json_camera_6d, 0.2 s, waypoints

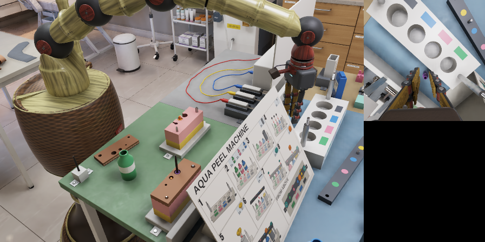R 358 -20 985, 7 80 60, 19 58 -79, 25. Base. Camera 1569, -7 -80 -60
{"arm": {"position": [0.358, -0.020, 0.985], "rotation": [0.979, -0.173, 0.110, 0.192, 0.579, -0.793], "gripper": 0.025}, "base": [0.000, 0.000, 0.000]}

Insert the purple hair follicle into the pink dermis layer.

{"arm": {"position": [0.346, -0.011, 0.987], "rotation": [0.979, -0.173, 0.110, 0.192, 0.579, -0.793], "gripper": 0.025}, "base": [0.000, 0.000, 0.000]}
